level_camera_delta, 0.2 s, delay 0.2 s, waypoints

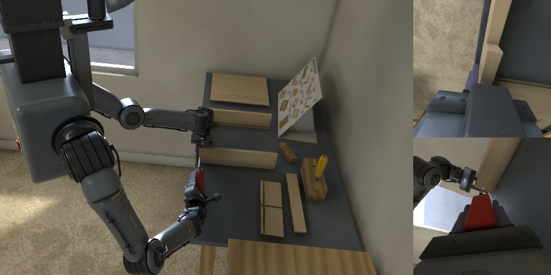R 55 1130 1189, 5 6 100, 56 82 -8, 46. L 67 1169 1399, 0 100 0, 100 0 -5, 19. Base. Camera 1192, 5 61 79, 100 -8 0

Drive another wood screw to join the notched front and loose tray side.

R499498474501500499490 L500501499500502500521 B500500500
